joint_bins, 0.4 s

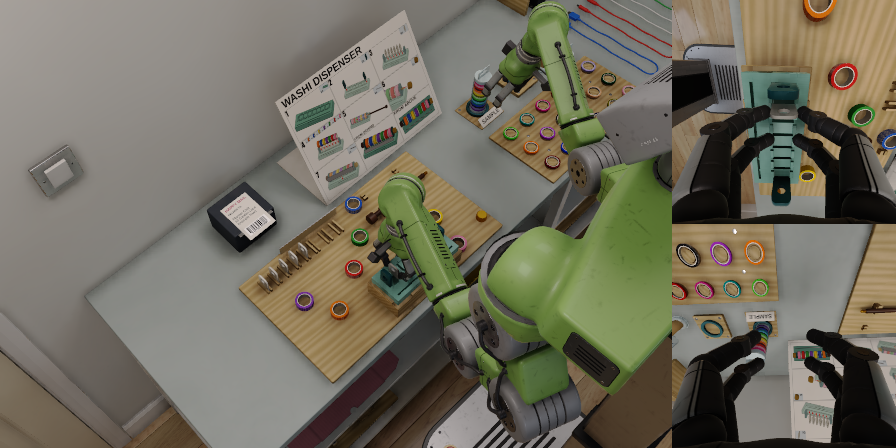R joints 26 -3 58 65 56 -133 -64, 541 -387 207, 28 0 -96, 0 100 0, 50, tips 18 -33 147, 18 33 147, -18 33 147, -18 -33 147. L joints -20 -30 73 61 133 131 -27, 420 73 106, -1 -1 -100, 100 1 -1, 28, tips 18 21 146, 18 -22 146, -18 -19 146, -18 19 146. Torso joints 778. Base. Camera -86 640 1462, 42 -33 -84, -68 -74 -5

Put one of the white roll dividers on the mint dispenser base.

128 128 128 128 128 128 128 102 128 128 128 128 128 128 128 128 128 128 128 128 128 128 128 128 128 128 128 55 128 129 128 128 125 129 128 128 128 128 129 128 128 128 128 128
